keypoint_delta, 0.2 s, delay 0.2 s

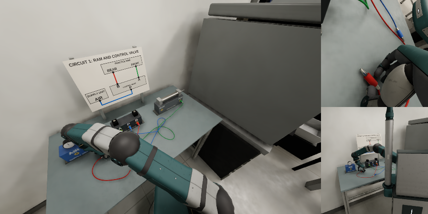R -342 655 262, -17 98 -4, 96 15 -25, 12, tips 17 28 106, 17 66 108, 7 43 74. Base. Camera 658, 0 69 72, 100 0 0

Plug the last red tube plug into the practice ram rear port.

R500502500506500498493498502t500504500i501493500m500500500 B500500500
